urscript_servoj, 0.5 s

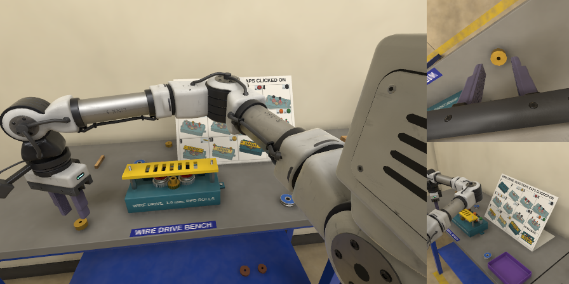R joints -12 97 -90 94 -83 90 -55, 518 463 56, 1 0 -100, 32 95 0, 40. Torso joints 605. Base. Camera 143 184 412, 88 -9 -47, -11 -99 -1
servoj([-0.2072, 1.6964, -1.5743, 1.6463, -1.4546, 1.5636, -0.9599])
rq_move(163)
set_torso([0.605])
set_base([0.000, 0.000, 0.0000])

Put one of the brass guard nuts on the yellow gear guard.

servoj([-0.2064, 1.6599, -1.6077, 1.6502, -1.4938, 1.5325, -1.0927])
set_base([0.000, 0.000, -0.0001])
